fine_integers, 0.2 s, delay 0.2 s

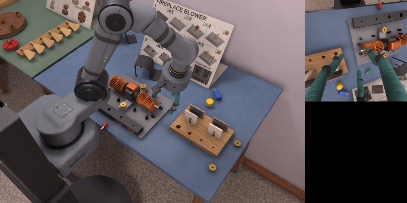R 419 -176 118, 1 24 -97, -52 83 20, 81. Base. Camera -144 -595 940, 49 43 -76, 63 -78 -3
41890,-17641,11833,-8281,29352,3545,8143,0,0,0

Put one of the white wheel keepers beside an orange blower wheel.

42799,-23280,13175,2846,31268,1266,8144,0,-2,0
